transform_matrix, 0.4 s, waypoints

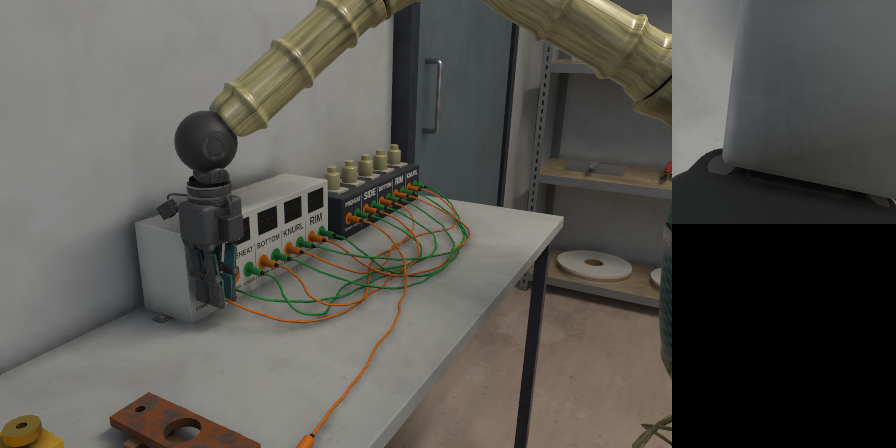R 826 76 56, 2 -1 -100, -28 -96 0, 12. Camera 422 799 433, 27 -91 -32, -96 -28 -1
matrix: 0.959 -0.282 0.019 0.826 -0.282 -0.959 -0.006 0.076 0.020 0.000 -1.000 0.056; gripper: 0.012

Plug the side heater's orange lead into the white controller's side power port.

matrix: 0.960 -0.278 0.021 0.826 -0.278 -0.961 -0.004 0.076 0.021 -0.002 -1.000 0.055; gripper: 0.024
